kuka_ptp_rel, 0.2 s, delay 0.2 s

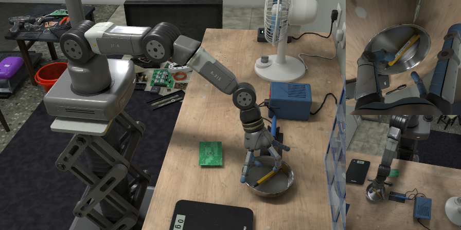R joints 11 75 50 -25 33 47, 606 -167 64, 35 -30 -89, 68 -57 46, 51, tips 0 -31 115, 96 0 109, 0 33 118, -94 0 110. Torso joints 290. Camera 557 -977 902, -21 75 -62, 98 21 -7

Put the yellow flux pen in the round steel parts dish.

PTP_REL {A1 -0.19, A2 -7.69, A3 9.41, A4 -1.72, A5 -1.73, A6 1.95}
GRIP(64.6)
